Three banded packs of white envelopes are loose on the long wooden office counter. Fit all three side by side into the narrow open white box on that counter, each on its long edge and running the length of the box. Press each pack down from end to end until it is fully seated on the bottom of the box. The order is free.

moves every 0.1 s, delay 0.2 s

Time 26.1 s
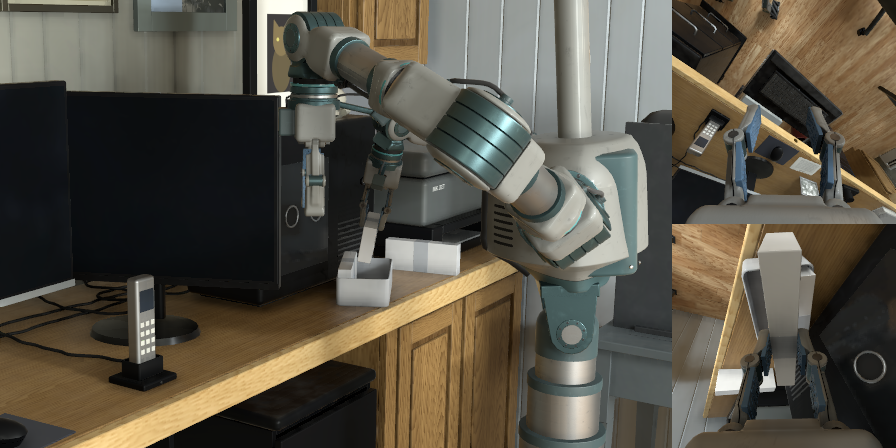C511 R518607789483596522402481507026e596572813 L492565603499600500511500401050e540537545

R504505523501500504500e519517497
R506511529500500506500
R505517528500500505500
R503524517501500503500
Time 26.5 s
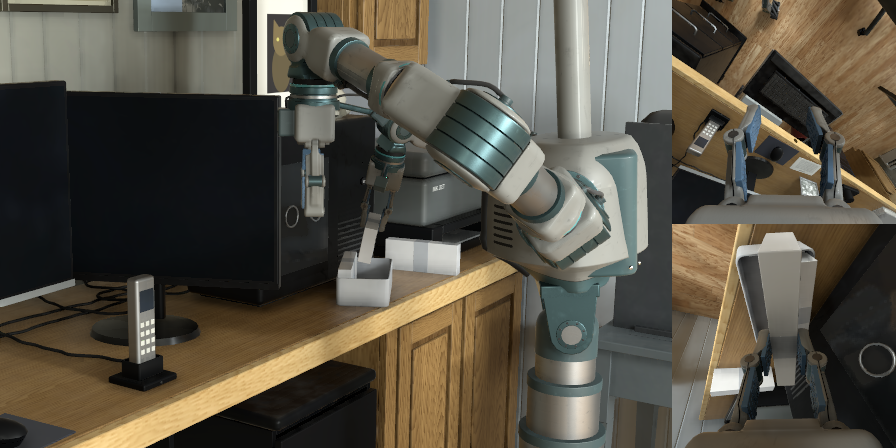C511 R518609796479595522403477507026e600576813 L492565603499600500511500401050e540537545

R500528506
R498527500
R497524499
R496519499
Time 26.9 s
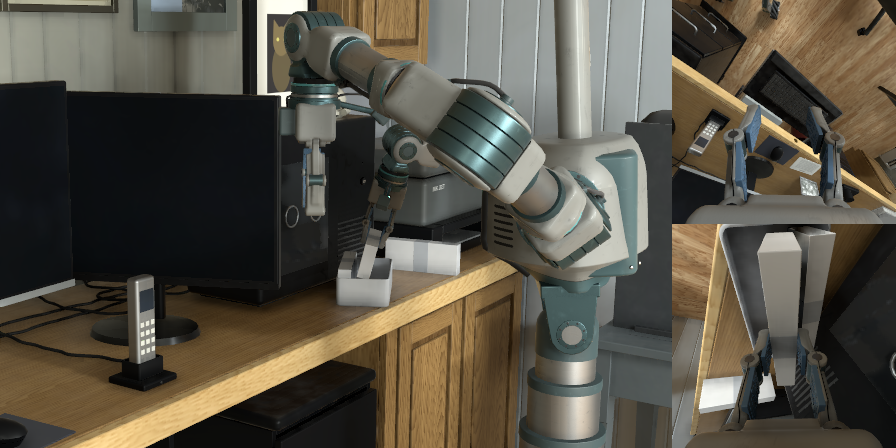C511 R519620802476594523404474507026e608582812 L492565603499600500511500401050e540537545

R495516499
R496512499e496500501
R498509499e498502501
R500504499
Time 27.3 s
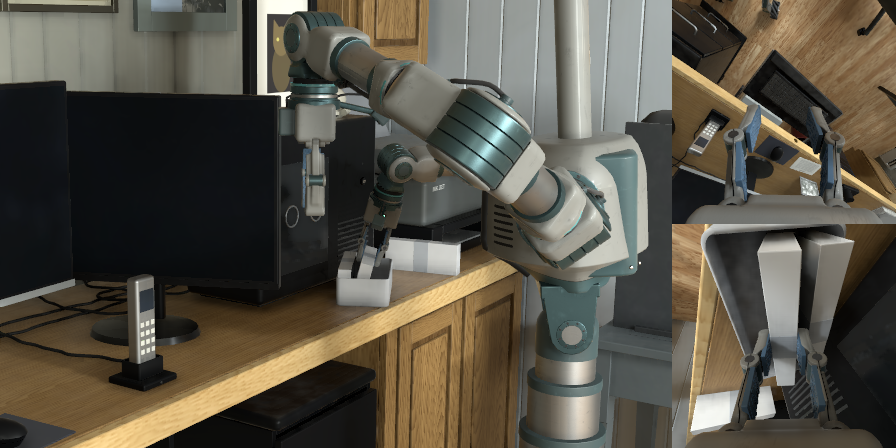C511 R516629803476594523404474507026e607581812 L492565603499600500511500401050e540537545

hold
hold
hold
R501499499500499500510
R501499499500499500507
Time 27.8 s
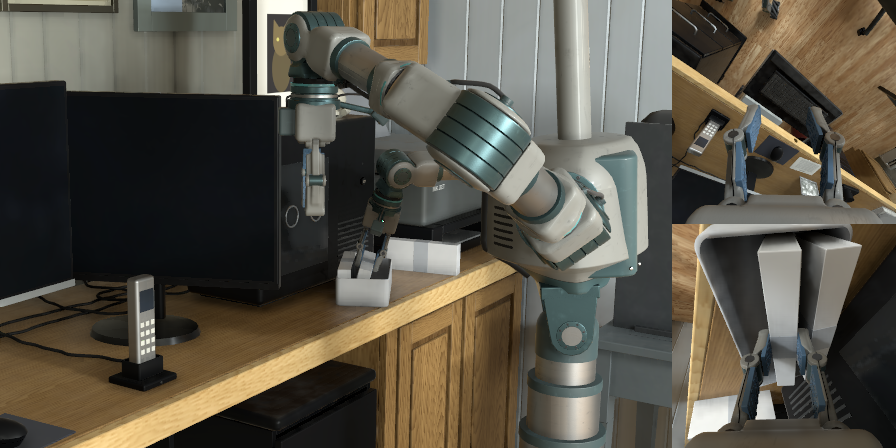C511 R516631802476594523404474507025e607582812 L492565603499600500511500401050e540537545

hold
hold
R500495499500500498500
R498490499500500495500
